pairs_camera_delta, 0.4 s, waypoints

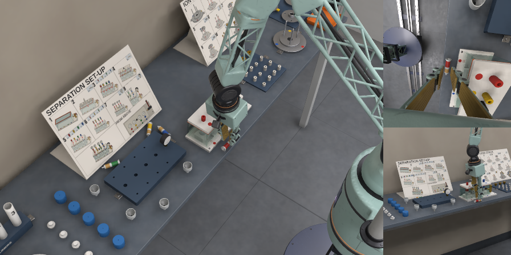R 138 35 1813, 10 50 86, -78 -50 38, 25. Camera 1492, 1 -62 -78

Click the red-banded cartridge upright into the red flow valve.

position x=+1 y=+14 z=+21
